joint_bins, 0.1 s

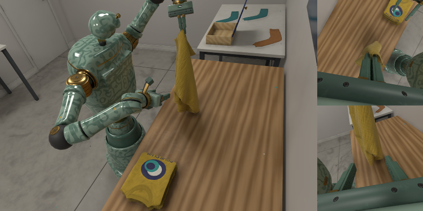R joints 92 68 -71 114 -63 61 -63, 458 -151 347, 12 88 -45, 99 -13 1, 66. L joints 153 29 -112 79 -69 98 124, 488 102 529, 21 -38 -90, -95 -29 -10, 2. Torso joints 307. Base. Camera 823 -807 947, -38 64 -66, 91 40 -13

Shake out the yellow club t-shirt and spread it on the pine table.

127 127 127 133 124 118 139 154 128 127 127 126 128 128 135 0 128 128 128 128
